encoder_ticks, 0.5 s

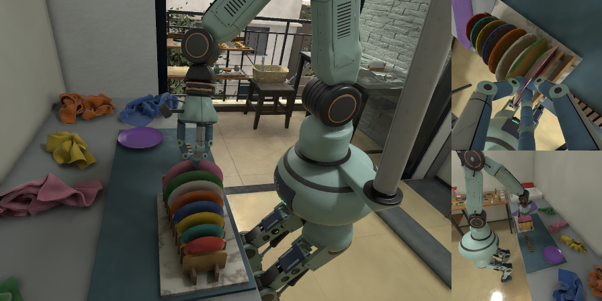R joints -1 2 128 32 41 64, 352 96 177, 7 36 -93, 6 -93 -35, 0, tips 0 -10 145, 4 4 147, -6 4 146. Torso joints 243. Base. Camera 439 627 548, -24 -81 -53, -97 23 9
2036,2070,3499,2417,2515,2775,0,0,-10,145,4,4,147,-6,4,146,243,0,0,2048

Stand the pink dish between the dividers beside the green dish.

2035,2070,3500,2418,2514,2775,0,0,-5,143,-3,-1,143,0,0,142,243,0,0,2048
